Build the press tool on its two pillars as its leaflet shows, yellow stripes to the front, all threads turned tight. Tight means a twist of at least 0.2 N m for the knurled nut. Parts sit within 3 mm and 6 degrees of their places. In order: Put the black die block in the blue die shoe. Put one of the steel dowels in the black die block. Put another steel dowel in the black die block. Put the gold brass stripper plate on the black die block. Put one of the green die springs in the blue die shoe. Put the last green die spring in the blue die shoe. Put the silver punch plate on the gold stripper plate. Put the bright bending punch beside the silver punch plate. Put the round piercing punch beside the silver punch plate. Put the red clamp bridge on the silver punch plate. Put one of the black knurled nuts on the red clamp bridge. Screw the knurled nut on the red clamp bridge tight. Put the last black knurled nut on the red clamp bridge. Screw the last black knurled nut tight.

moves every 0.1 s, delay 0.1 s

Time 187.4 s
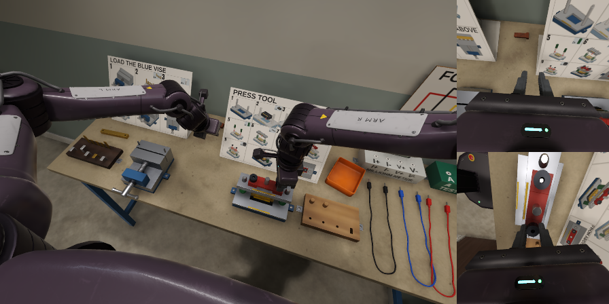C552 R545651334500600500509500600024e586541286 L488641387518584551594500467024e413553318

hold
R501500499
hold
hold
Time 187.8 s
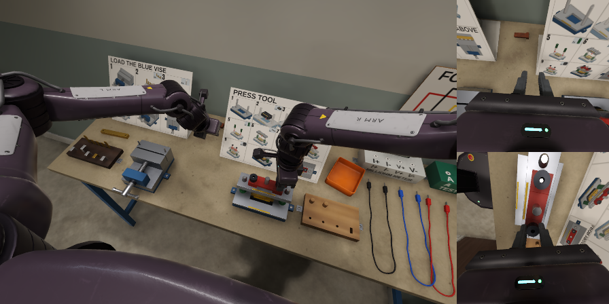C552 R545651335500600500509500600024e586541286 L488641387518584551594500467024e413554319

hold
hold
hold
R501495497
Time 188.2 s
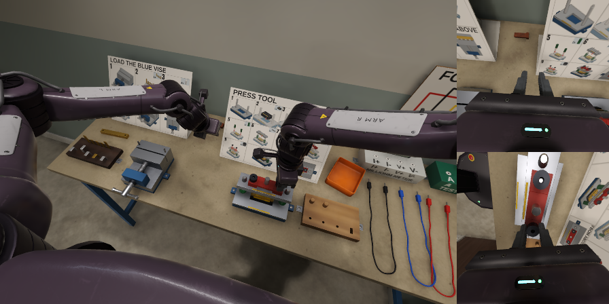C552 R545651335500600500509500600024e586541286 L488641387518584551594500467024e413553318

R501491497
hold
hold
hold
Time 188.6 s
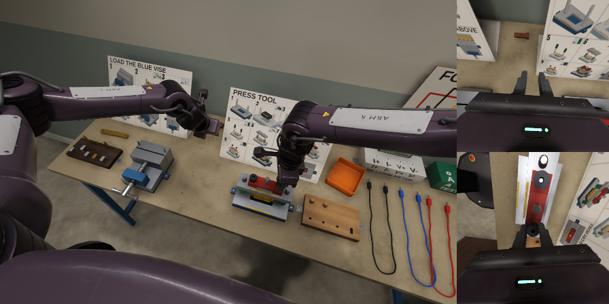C552 R545649334500600500509500600024e586540285 L488641387518584551594500467024e413553318

hold
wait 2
R502499498
hold
hold
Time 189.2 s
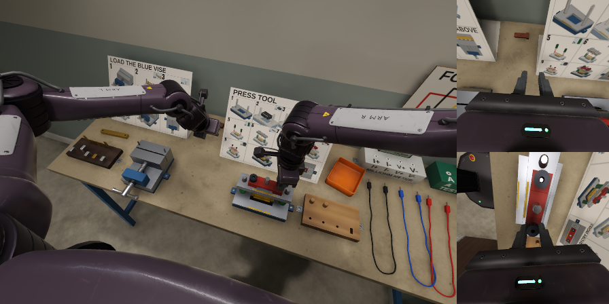C552 R546649334500600500509500600024e587540285 L488641387518584551594500467024e413553318

hold
R500500499
R500501500
R500502499
R501503499
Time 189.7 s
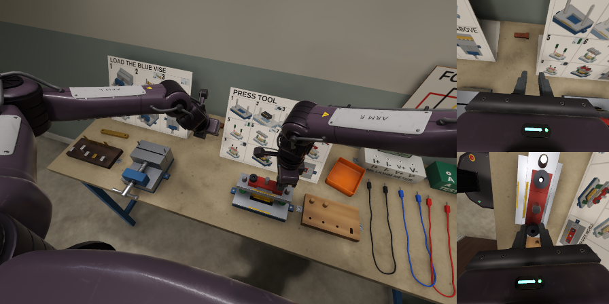C552 R545650335500600500509500600024e586540286 L488641387518584551594500467024e413553318

R501503498
R501503498
R501504498
R500504498
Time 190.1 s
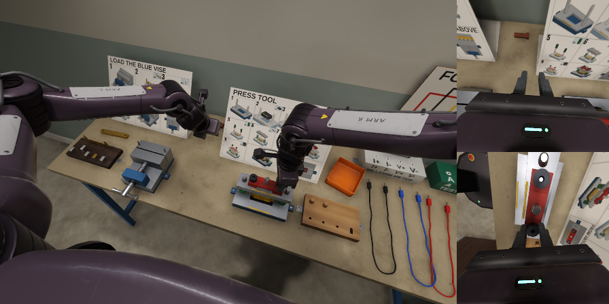C552 R545651335500600500509500600024e586541286 L488641387518584551594500467024e413553318

R500503499
hold
hold
hold
R500501499500521500500
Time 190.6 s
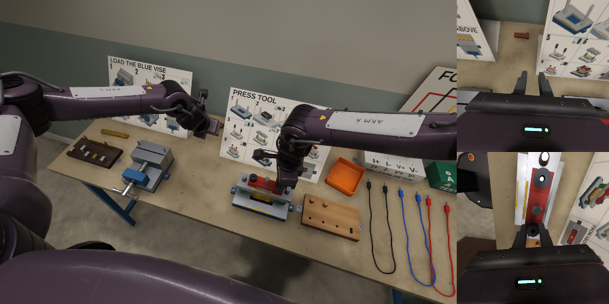C552 R545652335500600500509500600024e585542286 L488641387518584551594500467024e413553319

R500501499500543500500
R500501499500550500500
R500501499501551500500
R500501499501551500500
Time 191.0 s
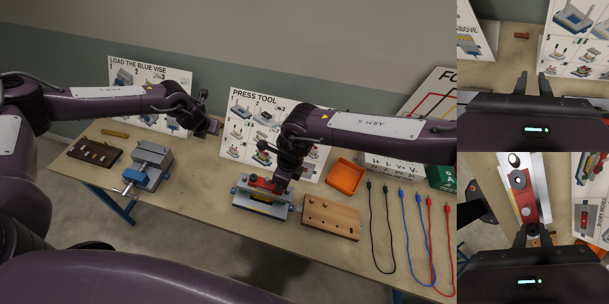C552 R545652335500600499557500582024e587546285 L488641387518584551594500467024e413553319

R500501499500551500500
R500501499500551500500
R500501499501551500500
R500501499501551500500
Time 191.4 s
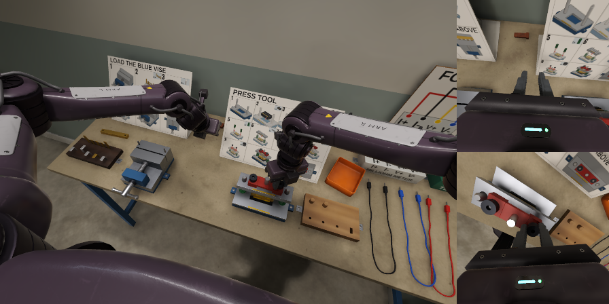C552 R546652335501600499598500519024e590553284 L488641387518584551594500467024e413553319

R499501499500551500500
R499501499500551500500e499510498
R499501499501551500500e499502500
R499501499501551500500
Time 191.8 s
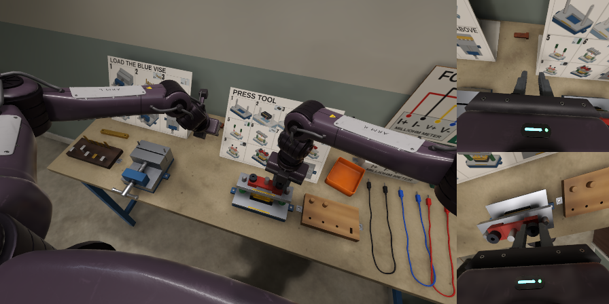C552 R546652335500600499583499444024e591558283 L488641387518584551594500467024e413553319

R499501499500551500500e497502501
R499501499500551500500
R499501499500551500500e497501501
R499501500500551500500
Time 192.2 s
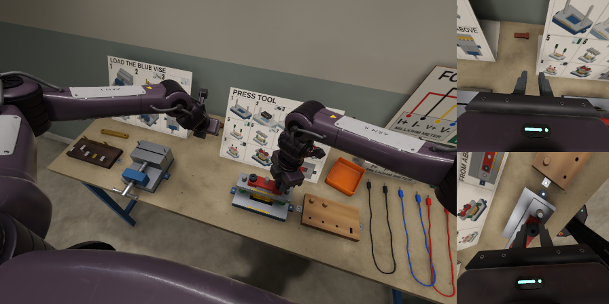C552 R546652335501600500520499402024e591559283 L488641387518584552594500467024e413553319

R499501500500551500500e496500502
R499501500501551501500
R499501500501551500500e498500501
R500501500500551500500e497497502
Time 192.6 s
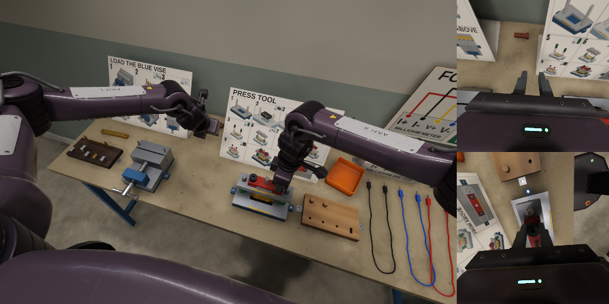C552 R546652335500600500445500416024e591560283 L488641387518584552594500467024e413554319

R500501500500551500500e496500502
R500501500500551500500e497502501
R500501500501551500500e498501501
R500501500501551500500
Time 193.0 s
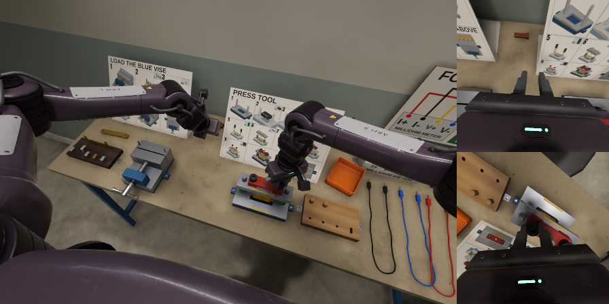C552 R546652335500600499402500479023e591559283 L488641387518584552594500467024e413554319

R500501500500547500500
R500501500500529500500
R500501500501510500500
hold
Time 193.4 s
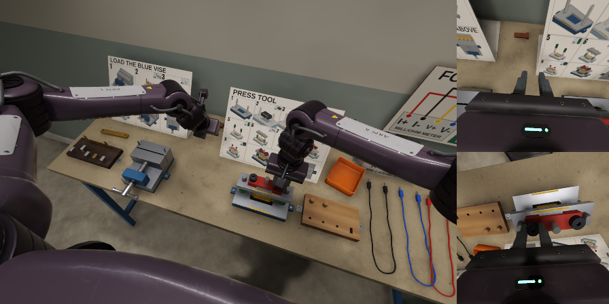C552 R546652335500600499409500541023e591562282 L488641387518584551594500467024e413553319

hold
R501499499500500500500
hold
hold
hold
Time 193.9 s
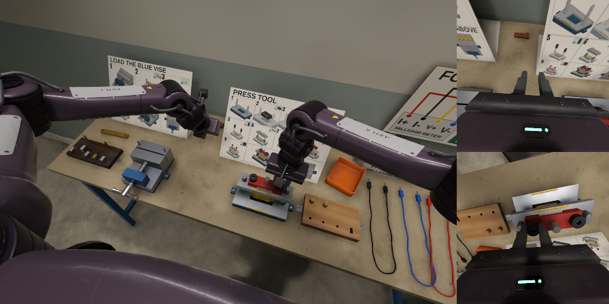C552 R546652335500600499409500542023e591562281 L488641387518584551594500467024e413553318

R501499498
hold
hold
hold
R501499498500500500510
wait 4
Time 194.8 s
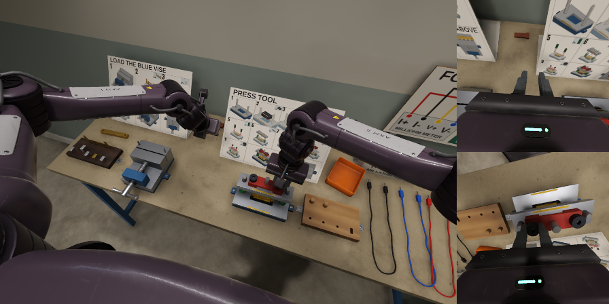C552 R546652334500600499409500542024e592562281 L488641387518584551594500467024e413553318

hold
hold
R500500499501486500500
R499501500501465500500
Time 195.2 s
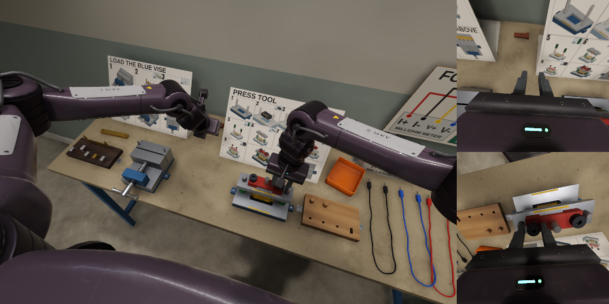C552 R546652334500600499408500539033e592562281 L488641387518584551594500467024e413553318

R500501500500452500500
R500500499500447500500e494487506
R500499499500447500500
R500498499500448501500
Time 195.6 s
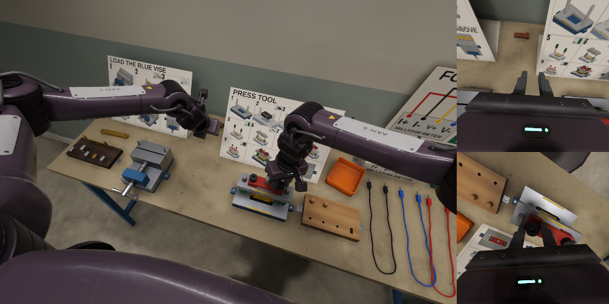C552 R546653335500600500406500467033e591558283 L488641387518584551594500467024e413553318

R501499498500447501500
R502499498500447500500e493485505
R501499498500448500500
R500499499500448500500
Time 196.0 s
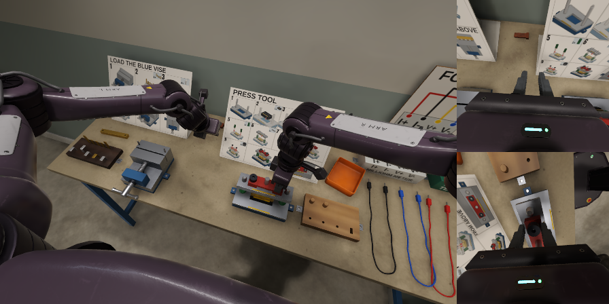C552 R546653335500600499459499409033e589552284 L488641387518584551594500467024e413554318

R500500498500447500500
R500499498500447501500e492485505
R501499499501448501500
R501499499501448500500
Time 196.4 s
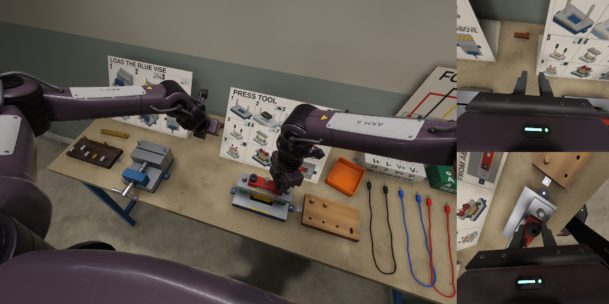C552 R546653335500600499538499408033e587545286 L488641387518584551594500467024e413553318

R500499498500447500500
R501499499500447500500e494494502
R501499498500448501500e497499501
R501499498500448501500e500503500
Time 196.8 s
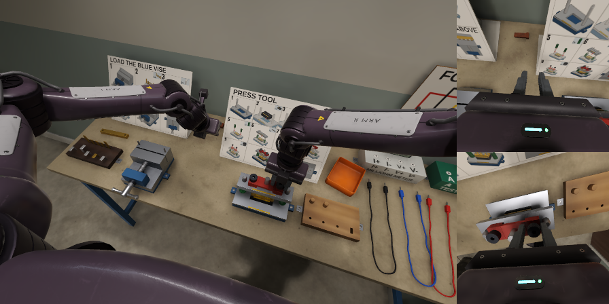C552 R546652335500600499594500465033e584540287 L488641387518584551594500467024e413553318

R501499499501447500500
R500500498500447500500e496502502
R500498499500448500500e500505501
R501500498500448500500e499505501
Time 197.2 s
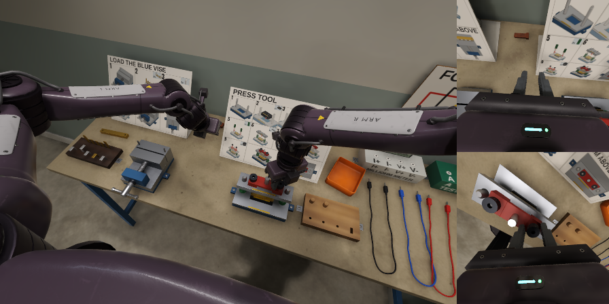C552 R545653335500600499590500544033e584539287 L488641387518584551594500467024e413554318

R501500498500447500500e498500501
R501499499500447501500e497500501
R500499499500447501500e497502501
R500499499500447500500e498503501
